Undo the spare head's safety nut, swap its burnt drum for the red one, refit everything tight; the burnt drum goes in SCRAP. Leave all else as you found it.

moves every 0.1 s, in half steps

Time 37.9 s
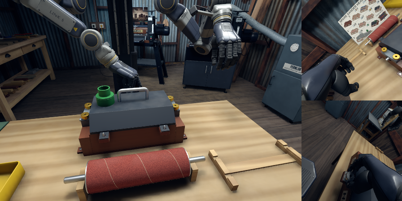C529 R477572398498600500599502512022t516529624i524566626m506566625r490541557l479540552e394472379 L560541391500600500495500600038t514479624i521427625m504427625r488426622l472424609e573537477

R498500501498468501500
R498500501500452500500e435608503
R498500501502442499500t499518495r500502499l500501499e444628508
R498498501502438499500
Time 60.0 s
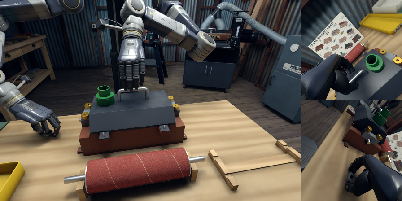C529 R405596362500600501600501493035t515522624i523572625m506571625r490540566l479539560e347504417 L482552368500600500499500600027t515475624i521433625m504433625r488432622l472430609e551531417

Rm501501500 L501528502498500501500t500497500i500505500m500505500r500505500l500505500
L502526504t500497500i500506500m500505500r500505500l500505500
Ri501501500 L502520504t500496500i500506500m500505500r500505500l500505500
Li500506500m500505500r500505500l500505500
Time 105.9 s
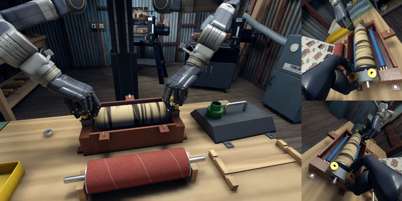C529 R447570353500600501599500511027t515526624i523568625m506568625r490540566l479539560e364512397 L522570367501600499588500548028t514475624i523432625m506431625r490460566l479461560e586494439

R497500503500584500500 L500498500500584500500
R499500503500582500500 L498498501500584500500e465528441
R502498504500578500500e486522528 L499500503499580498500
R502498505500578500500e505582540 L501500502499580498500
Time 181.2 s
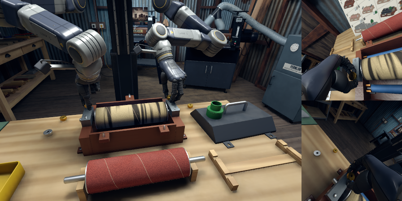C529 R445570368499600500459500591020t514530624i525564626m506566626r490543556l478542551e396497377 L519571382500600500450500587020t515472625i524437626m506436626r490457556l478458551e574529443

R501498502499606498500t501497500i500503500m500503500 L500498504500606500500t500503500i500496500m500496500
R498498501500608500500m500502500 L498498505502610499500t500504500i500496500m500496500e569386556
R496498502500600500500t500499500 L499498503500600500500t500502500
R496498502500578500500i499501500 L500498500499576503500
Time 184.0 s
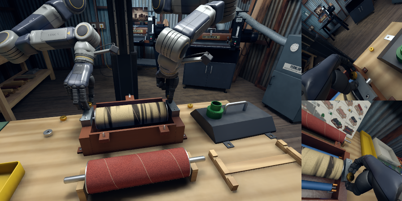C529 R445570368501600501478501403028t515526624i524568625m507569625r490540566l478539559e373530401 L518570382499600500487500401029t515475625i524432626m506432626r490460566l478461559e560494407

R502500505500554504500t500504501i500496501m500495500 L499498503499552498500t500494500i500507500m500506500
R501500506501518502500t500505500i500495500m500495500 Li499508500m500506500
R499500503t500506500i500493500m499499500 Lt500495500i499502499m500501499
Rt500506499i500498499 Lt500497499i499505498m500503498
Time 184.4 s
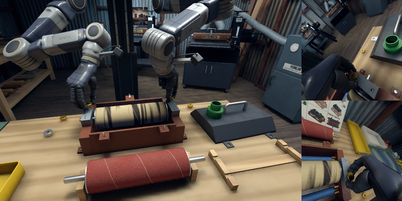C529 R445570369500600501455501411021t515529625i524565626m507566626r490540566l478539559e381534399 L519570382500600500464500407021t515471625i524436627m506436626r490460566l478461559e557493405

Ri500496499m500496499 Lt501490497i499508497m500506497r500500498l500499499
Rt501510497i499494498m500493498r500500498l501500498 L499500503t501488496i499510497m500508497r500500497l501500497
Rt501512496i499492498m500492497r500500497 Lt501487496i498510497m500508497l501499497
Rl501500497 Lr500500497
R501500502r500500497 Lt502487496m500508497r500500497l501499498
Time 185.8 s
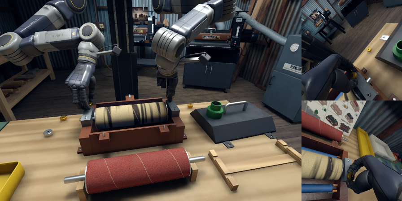C529 R445570369499600501485500401018t514531624i524563625m507564626r490541557l478541552e372528401 L518570382500600500495500400018t515469624i524436626m507436626r490459557l478459551e561495408

R499496503502394499500 L501494502500394500500r500499499
R499496503501392497500e413394535 L501494502500390500500e561516562
R499496503501400497500t502517495r500501499 L501494502498398501500
R499496503501418497500 L501494502499418503500e549506559
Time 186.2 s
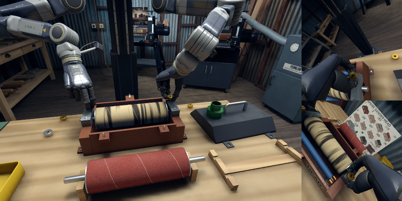C529 R445570369498600501560502420018t515531624i524563625m507564626r490542557l478541551e354506407 L519570382501600499568499427018t516469624i524437626m507436626r490458556l478458551e574499421

R501496502501434497500 L501494502499434503500
R501498502501442497500 L501494502500442500500
R500498500501446497500 L499494503500444500500e527500545
R499498498499448498500 L499494503498448501500
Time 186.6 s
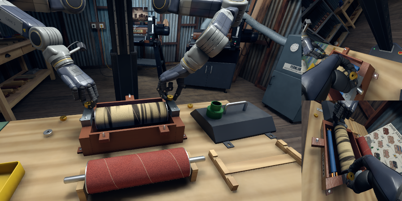C529 R445570369498600501589502455018t515531624i524563625m507564626r490542556l478541551e354486403 L519570382500600500594500466018t516470624i524437626m507437626r490458556l478458551e581499432

R500498500499450498500e503520497 L499494503498452501500
R500498500500450500500 L500500504500452500500
R500498500500444500500 L499500503502446499500e517490538
R501498502500428500500 L501500502500428500500e521472546
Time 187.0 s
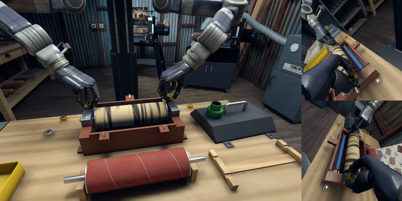C529 R444570368498600500600502493018t515531624i524563625m507564626r490542556l478541551e355493402 L519569382500600500600500504018t516470624i524437626m507437626r490458556l478458551e586498441

R501498502502416499500 L501500502500416500500
R503498501502430499500 L500498504501432502500e512454527
R503498501500452500500 L499498503499456503500e501450502
R501500502500466500500 L499500503500466500500
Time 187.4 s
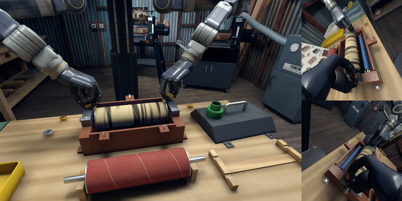C529 R445569368499600500591501542018t516531624i524563625m507564626r490542556l478541551e361500396 L519569382500600500586500551018t516470624i524437626m507437626r490458556l478458551e589488447

R501498502500468500500 L499498503500468500500t500484495r500499500
R501498502500468500500e525500478 L499498503500470500500
R501500502500470500500 L499500503500470500500
R499500503500470500500 L497498503500468500500e485456476
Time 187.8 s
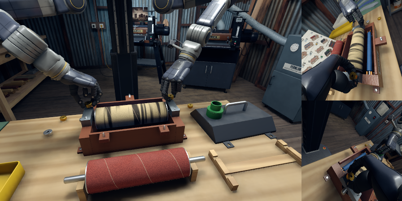C529 R445569368500600500578500562018t516531624i524563625m507564626r490542556l478541551e366500392 L519570382500600500571500570018t515470624i524437626m507437626r490457556l478458551e586475443

R499500503500464500500 L496498506501464502500e507520510
R501500502500460500500 L497500503500460500500
R503498501501458502500 L501500502500456500500
R503498501500456500500e540494473 L503498501500456500500
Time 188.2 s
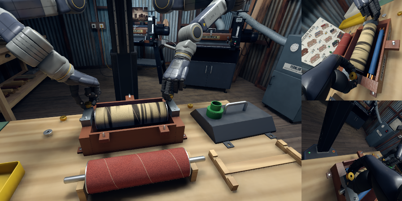C529 R445569368499600500557500582018t516531624i524563625m507564626r490542556l478541551e373501387 L518569383500600500548500588018t515470624i524437626m506437626r490457556l478458551e589487449

R501498502500454500500 L500498500500452500500
R499500503498432501500e560490467 L498500501500430500500
R501500502500406500500 L498498501499406498500
R501498502500396500500e587482463 L500498500499394498500e444616440
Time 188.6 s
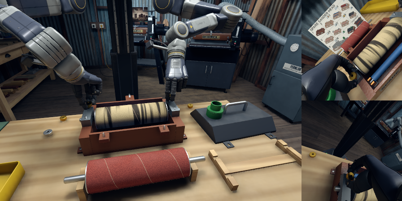C529 R445569368500600500507500600018t516531624i524563625m507563625r490542556l478541551e386499380 L518569383500600500498500600018t515470624i524437626m506437626r490457556l478458551e586510449

R503498501500394500500 L500498500500392500500e428588414
R503498501500402500500t500517495m499493497r500501499 L498500501502400499500e427564412
R501500502500416500500 L497500503502414499500
R499500503500448500500 L497500503501448497500
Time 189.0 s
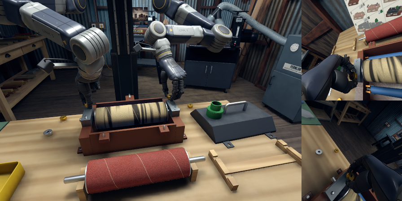C529 R445569368500600500439500579017t515531624i524564625m506564626r490543556l478541551e399494376 L518569382499600500431499572018t515470624i524437626m506437626r490457556l478458551e571526434

R499500503498480501500 L497500503501482497500
hold
hold
Le497508503
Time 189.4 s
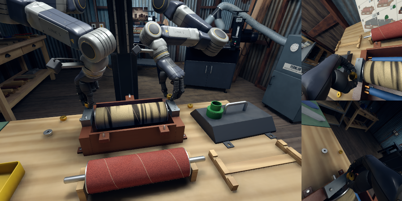C529 R445569368500600500432500573017t515531624i524564625m506564626r490543556l478541551e400494375 L518569382500600500425500566018t515470624i524437626m506437626r490457556l478458551e569528432

Le485536520
Le472558535
Le464562538
Le460560538
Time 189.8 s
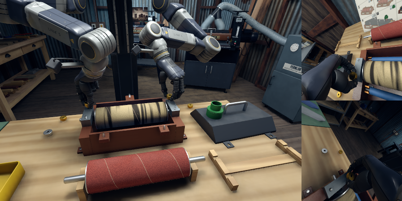C529 R445569368500600500432500574017t515531624i524564625m506564626r490543556l478541551e400494375 L518569382500600500425500566018t515470624i524437626m506437626r490457556l478458551e563539438

Le456556538
Le450552536
Le448548535
Le445542534
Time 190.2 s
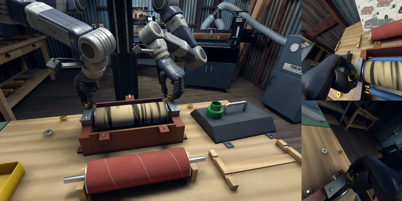C529 R445569368500600500432500574017t515531624i524564625m506564626r490543556l478541551e400494375 L518569382500600500425500566018t515470624i524437626m506437626r490457556l478458551e552550446

Le444538532
Le443532530
Lt502483495i499509497e444528527
Le445524525
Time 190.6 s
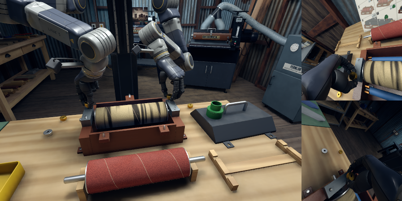C529 R445569368500600500432500574017t515531624i524564625m506564626r490543556l478541551e400494375 L518569382500600500425500566018t515470624i524437626m506437626r490457556l478458551e540558453

Le450518520
Le455514518
Le458510514
Le464508512
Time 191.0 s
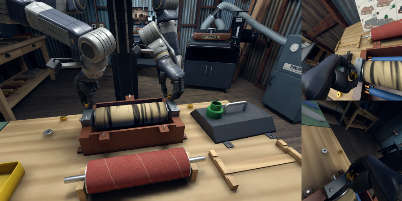C529 R445569368500600500432500574017t515531624i524564625m506564626r490543556l478541551e400494375 L518569382500600500425500566018t515470624i525438626m506437626r490457556l478458551e529561457

Le469506510
Le473504508
Rt500516495i498490497m501492497 Le476504506
R501490502 L501488502
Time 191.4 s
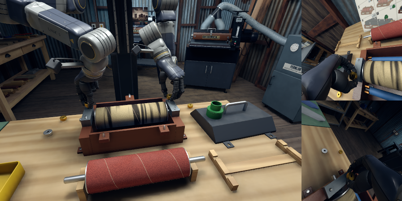C529 R445569368500600500432500574017t515531624i524563625m506564626r490543556l478541551e400494375 L518569382500600500425500567018t515470624i525438626m506437626r490457556l478458551e523562460

R499472503 L502470504500502500500
R493462508500516500500e479478503 L508462514500520500500
R480462520500542500500e456484509 L517466532500548500500e483506545
R466476531500562500500e428496519 L525484550500568500500
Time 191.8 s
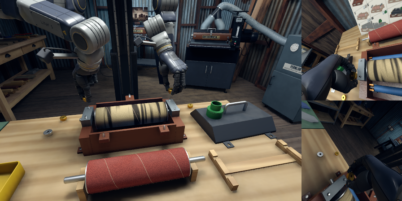C529 R443563370500600500444500583018t513531624i524563625m507564626r490543556l478541551e395491376 L520563385499600501438499579018t515470624i525438626m506437626r490457556l478458551e522563462

R455498540500570500500t503516495e413510531 L529504559500576500500e446496608
R451514542502574499500e404520541 L532518560500580500500e432486597
R454520538502576499500e405520552 L530524552499584498500e438484561
R459526536500578500500e408522559 L525532546499586498500t503483495e460496518
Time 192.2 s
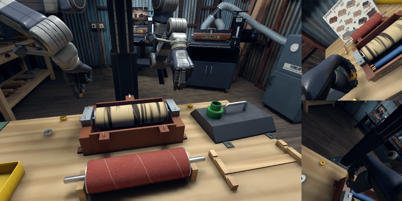C529 R433564378500600500497500600018t514531624i524563625m507564626r490543556l478541551e374494385 L527566398500600501493499600018t515470624i525438626m507437626r490457556l478458551e509562481

R466528531500580500500e412522568 L523538540499588498500
R470532527500580500500e421522573 L520542535498588501500
R474536525500580500500e427526581 L516546530498588501500
R478540523500580500500e436530586 L514554527500588500500
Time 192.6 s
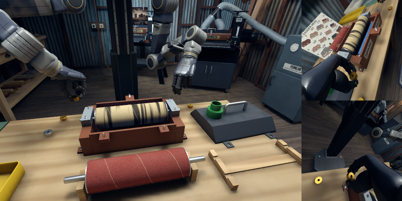C529 R426572384500600500555500583018t514531624i524563625m507564626r490543556l478541551e356499401 L531575405500600500556500583018t516470624i525437626m506437626r490457556l478458551e509562477

R480544520500580500500e445524586 L512564521500588500500
R485550516500578500500e455528586 L508568514500580500500
R488560512500578500500e467534583 L503564507499564498500
R493564510499570498500t503517495e477532572 L502554504499544498500
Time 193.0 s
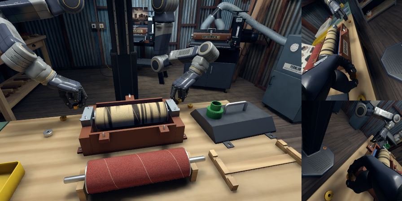C529 R423584387500600501593500537018t514531624i524563625m507564626r490543556l478541551e346505420 L533590408500600500592500538018t516470624i525437626m506437626r490457556l478458551e515563470

R496556506497554499500 L502540504500522500500
R499546503498536501500 L501526502500508500500t500490497i499505498m499505498
R501534502500518500500 L501514502t500498500i500501500m500501500
R501524502500506500500t502510497i499494498m499495498 Lt500501500i500499500m500499500
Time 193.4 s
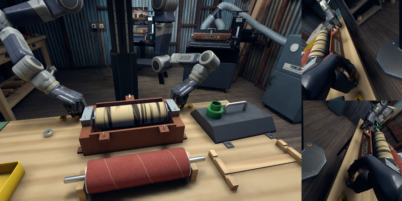C529 R422595388500600500600500508018t515531624i524563625m507564626r490543556l478541551e345511428 L533596408500600500596500528019t516471624i525437626m506437626r490457556l478458551e515563470

Rt500502500i500499500m500499500 Lt500502500i500498500m501497500
R501502502t500499500i500501500m500501500 Lt500503500i500496500m500496500
Rt500498500i500503500m501503500 Lt500505500i500492500m500494500r500501501l500501501
Rt500497500i500504500m500504500 Li499493500r500502504l500502504
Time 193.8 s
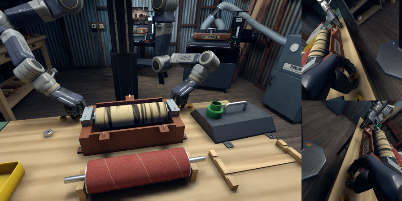C529 R422596388500600500600500507021t515529625i524565626m507566626r490543556l478541551e345512428 L533596408500600500596500528027t516474625i525433626m506433626r490457556l478459552e515563470

Rt500494500i500505500m500506500r500499501l500499501 Lt499502500l500501503
Rt500493500r500499502l500499504 Li499500500r500502504l501502503
Rt500494500m499504500r500499505l500499503 Lr500501505l501501504
Rt500496500r500499504l501499506
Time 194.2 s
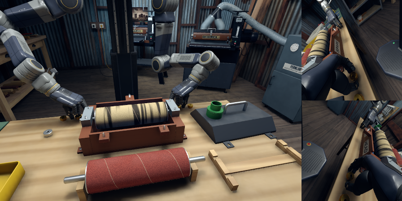C529 R422596388500600500600500507032t515523624i524570626m507571625r490542558l478540554e345512428 L533596408500600500596500528032t515477625i524429626m506430626r490460562l479461556e515563470

Rr500499506 Li500501500r500499503l500499503
Rr500499505l501499504 Lr500500502l500500502
Rr500499504
Rt501500500m500499500r500500502
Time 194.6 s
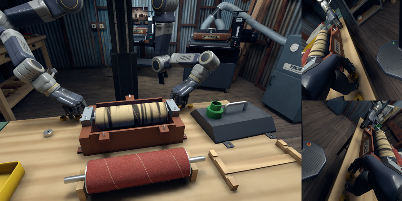C529 R422596388500600500600500507034t515522624i524570626m506572625r490540565l479539559e345512428 L533596408500600500596500528032t515477625i524430626m506430626r490460566l478461560e515563470

Rt501502500i499499500
Rt501509499i499495499m500496499r500500499l500500499
Rt501516496i499492498m500493497r500500497l500500497
Rt500499500i500501500m500499500r500500501l500500501
L503500501
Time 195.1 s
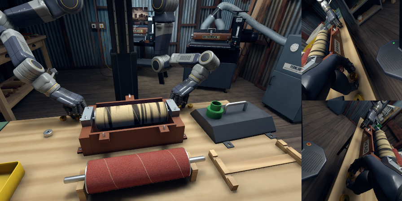C529 R422596388500600500600500507021t515530623i523566625m506567624r490540564l479539558e345512428 L533596408500600500596500528032t515477625i524430626m506430626r490460566l478461560e515563470

Rt499492502i500504501m500503502l500500502
Rt500497501
hold
Rt500499500
R501498502 Lm500501499
R501490502 L501492502
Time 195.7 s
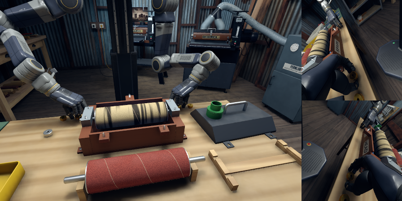C529 R422596388500600500600500507032t515523625i523570626m506570626r490540566l478539560e345512428 L533596408500600500596500528032t515477625i524430626m506430626r490460566l478461560e516563470

R501480502 L501480502
R501474502500502500500t500501500 L501472502500498500500
R501470502500506500500e493474499 L499470503500494500500
R501468502500508500500e492472501 L499470503500492500500
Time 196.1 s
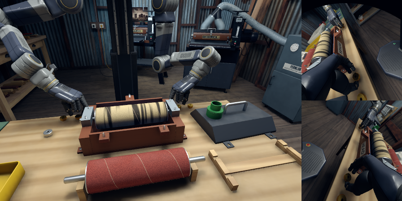C529 R422591387500600500600500505031t515524624i523570626m506570626r490540566l478539560e344508429 L533591408501600500595499530032t515477625i524430626m506431625r490460566l478461560e516563469

R501468502500510500500t500497500i500503500m500503500 L501468502500492500500t500503500i500497500m500496501e510500502
R500456500500518500500t500489500i500511500m500511500 L503456501500482500500t500511500i500489500m500488501e514500507
R502442499500528500500t500481500i500519500m500519500 L503442501500470500500t500519500i500481500m500480501e512500508
R504434500500538500500t500475500i500524500m500524500 L497434499498462501500t500524500i500476500m500476500e508500507
